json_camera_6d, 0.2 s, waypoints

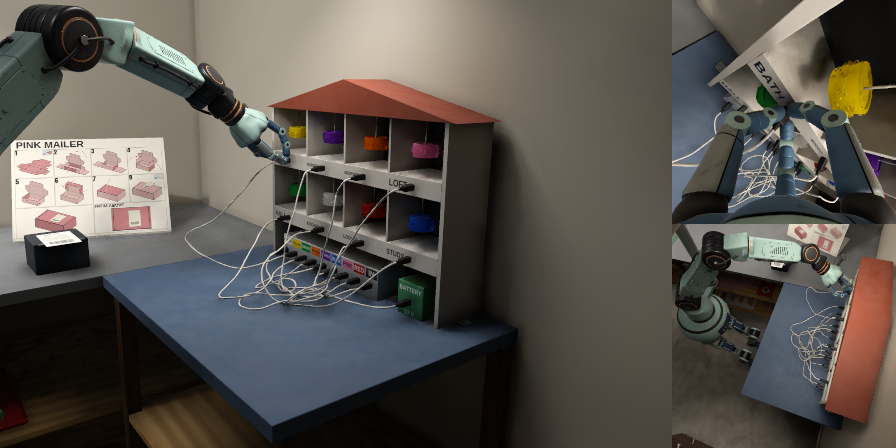R -131 -161 1407, 62 54 57, 76 -24 -60, 9, tips 0 -7 146, 11 7 146, -12 11 146. Base. Camera 454, 1 -97 -24
{"arm": {"position": [-0.131, -0.161, 1.407], "rotation": [0.190, -0.809, 0.556, 0.761, -0.236, -0.604], "gripper": 0.009, "thumb": [0.000, -0.007, 0.146], "index": [0.011, 0.007, 0.146], "middle": [-0.012, 0.011, 0.146]}, "base": [0.000, 0.000, 0.000]}

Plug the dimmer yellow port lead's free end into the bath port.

{"arm": {"position": [-0.129, -0.160, 1.409], "rotation": [0.189, -0.811, 0.554, 0.762, -0.235, -0.604], "gripper": 0.014, "thumb": [0.000, -0.011, 0.146], "index": [0.014, 0.009, 0.146], "middle": [-0.015, 0.013, 0.146]}, "base": [0.000, 0.000, 0.000]}
